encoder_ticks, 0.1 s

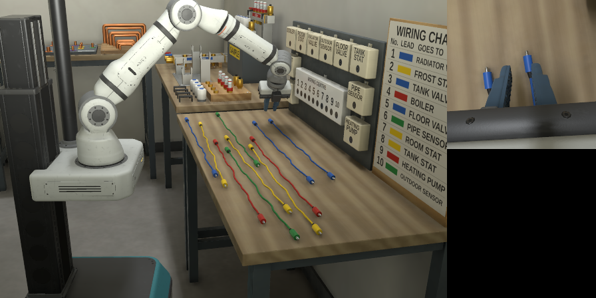R joints -16 39 84 40 59 -102, 634 291 68, -7 55 -83, 99 11 -1, 23. Torso joints 333. Base. Camera 418 -1463 526, 2 94 -33, 100 -2 0
1867,2489,3002,2504,2716,884,23,333,0,0,2048

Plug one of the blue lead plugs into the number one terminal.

1871,2517,2968,2509,2740,859,23,333,0,0,2048
